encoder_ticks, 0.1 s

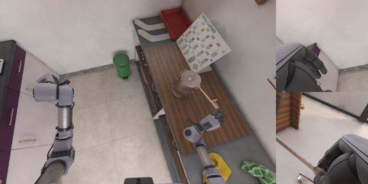R joints -27 23 83 -114 -81 130, 321 -495 226, 52 -85 -7, 15 1 99, 1, tips 15 36 124, 21 52 124, 5 50 124, -12 43 55, -28 40 51. L joints 9 23 116 -13 -87 43, 499 460 295, 18 18 -97, -71 -66 -25, 32, tips 16 -23 125, 23 -71 125, 5 -70 125, -13 -71 122, -33 -72 109. Torso joints 569. Base. Camera 216 -2 856, 36 -1 -93, -3 -100 0
1745,2309,2994,745,1127,3529,1,15,36,124,21,52,124,5,50,124,-12,43,55,-28,40,51,2145,2312,3364,1904,1063,2542,32,16,-23,125,23,-71,125,5,-70,125,-13,-71,122,-33,-72,109,569,0,0,2048

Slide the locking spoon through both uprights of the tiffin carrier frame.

1768,2295,2991,733,1143,3514,0,18,62,112,20,39,118,5,36,115,-12,43,55,-27,40,51,2146,2312,3363,1905,1063,2542,33,15,-23,125,23,-71,125,5,-70,125,-13,-70,122,-33,-72,109,569,0,0,2048
